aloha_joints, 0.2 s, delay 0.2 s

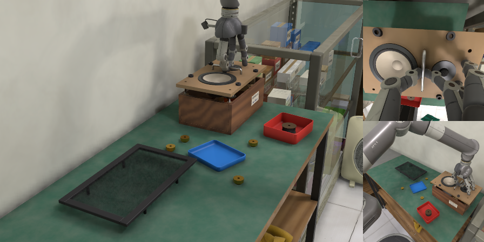R joints 11 58 -42 75 21 75 25, 611 -372 176, 1 4 -100, -26 -96 -5, 0, tips 0 -14 175, 30 99 175, 0 8 177, -30 95 176. Torso joints 842. Base. Camera 378 1218 683, 22 -88 -41, -97 -24 -1
[0.193, 1.008, -0.729, 1.304, 0.362, 1.312, 0.443, 0.00, 0.000, -0.014, 0.175, 0.030, 0.099, 0.175, 0.000, 0.008, 0.177, -0.030, 0.095, 0.176, 0.842, 0.000, 0.000, 0.000]

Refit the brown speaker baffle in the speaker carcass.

[0.207, 1.022, -0.718, 1.295, 0.368, 1.323, 0.441, 0.00, 0.000, 0.017, 0.158, 0.030, 0.098, 0.176, 0.000, -0.038, 0.142, -0.030, 0.094, 0.176, 0.843, 0.000, 0.000, 0.000]
